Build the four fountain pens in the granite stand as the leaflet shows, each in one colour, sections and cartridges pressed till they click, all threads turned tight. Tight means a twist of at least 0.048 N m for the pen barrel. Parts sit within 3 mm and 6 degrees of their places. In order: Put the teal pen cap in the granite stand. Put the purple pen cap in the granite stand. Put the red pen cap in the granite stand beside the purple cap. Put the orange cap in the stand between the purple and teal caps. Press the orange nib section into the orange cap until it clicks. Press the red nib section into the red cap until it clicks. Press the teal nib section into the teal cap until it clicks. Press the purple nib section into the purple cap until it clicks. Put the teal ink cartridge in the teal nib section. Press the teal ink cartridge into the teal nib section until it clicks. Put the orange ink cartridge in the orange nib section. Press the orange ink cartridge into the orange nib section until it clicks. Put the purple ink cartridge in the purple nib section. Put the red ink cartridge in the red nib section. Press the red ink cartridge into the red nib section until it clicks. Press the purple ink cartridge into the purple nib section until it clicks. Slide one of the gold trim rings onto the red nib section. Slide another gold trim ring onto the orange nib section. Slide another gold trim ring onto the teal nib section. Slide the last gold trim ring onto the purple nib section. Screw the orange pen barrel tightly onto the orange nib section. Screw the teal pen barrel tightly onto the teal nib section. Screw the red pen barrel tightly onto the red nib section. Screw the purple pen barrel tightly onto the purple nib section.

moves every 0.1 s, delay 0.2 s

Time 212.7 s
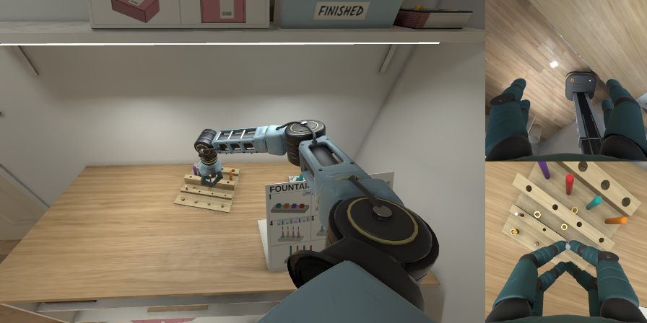C542 R475644382493598517592500539001t518494630i519511631m481505630r481494630e548567340 L382577269500600500570500571112t519566631i519434631m481434631r481566631e392535194 E454541

R573489505499503499500
R573489505499503500500
R573489505500503500500
R573489505500503499500
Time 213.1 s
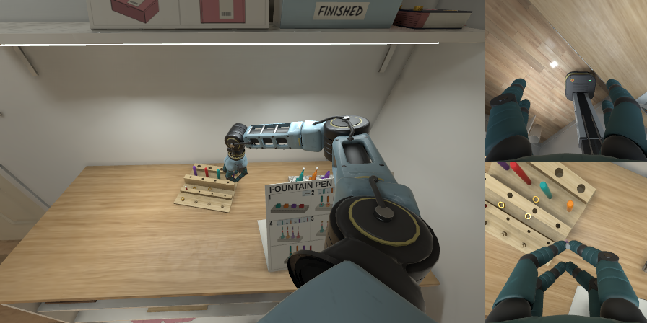C542 R500641384493598517593500536001t518494630i519511631m481505630r481494630e568563334 L382577269500600500570500571112t519566631i519434631m481434631r481566631e391535194 E454541

R573488505500503499500
R572488505499503499500
R572488505499503500500
R572489505500503500500
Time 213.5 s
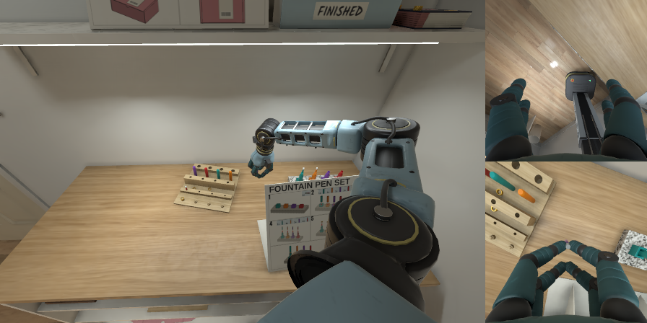C542 R525637386494598517594500533001t518494630i519511631m481505630r481494630e583559325 L382577269500600500570500571112t519566631i519434631m481434631r481566631e391535194 E454541

R572489505500503499500e526495474
R571489505500503499500t500512494i500478488e521496475
R571488505500503499500e518498477
R571488505500503500500e515498479
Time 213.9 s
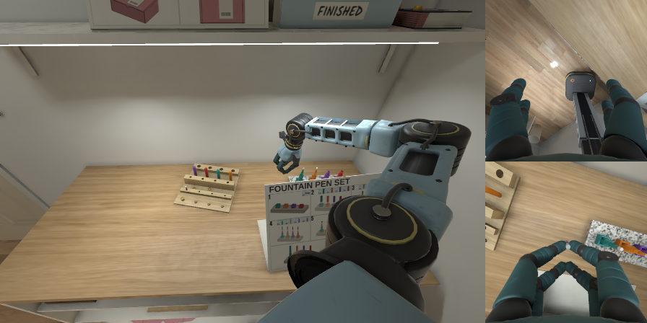C542 R553633388495598517596500529001t518494630i519511631m481505630r481494630e593557315 L381576269500600500570500571112t519566631i519434631m481434631r481566631e391535194 E454541

R572489505500503499500
R571489505500503499500
R568493505500503499500
R563499504501503500500
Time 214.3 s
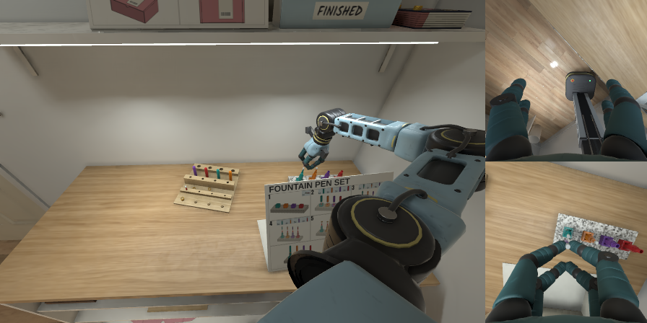C542 R575629390495599516597500526001t518494630i519511631m481505630r481494630e597556308 L381577269500600500570500571112t519566631i519434631m481434631r481566631e391535194 E454541

R550511503
R536523502501502499500
R520529501
R509529500
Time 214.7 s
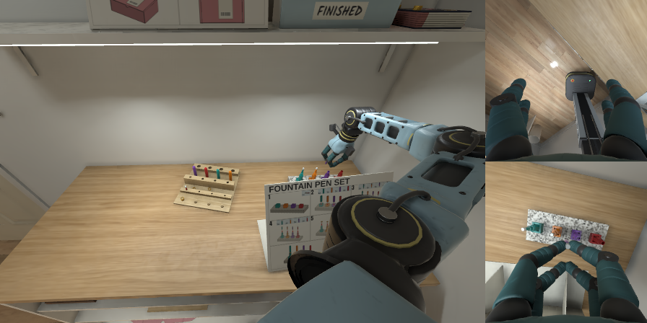C542 R595631392495598517597501523001t518494630i519511631m481505630r481494630e597557309 L381577269500600500570500571112t519566631i519434631m481434631r481566631e391535195 E454541

R503519499
hold
R500502498
hold
